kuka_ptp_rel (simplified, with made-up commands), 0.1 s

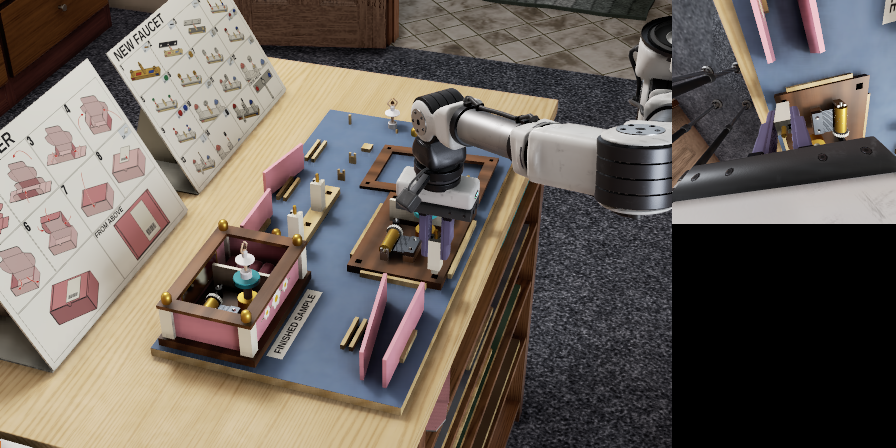R joints -103 107 96 136 -98 -74 -132, 512 195 80, 0 0 -100, 98 19 0, 18. Torso joints 656. Base. Camera -72 1401 1060, 44 -69 -57, -86 -52 -2

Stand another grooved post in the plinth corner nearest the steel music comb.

PTP_REL {A1 0.08, A2 -0.15, A3 0.33, A4 0.01, A5 0.34, A6 0.12, A7 -0.09}
GRIP(9.9)
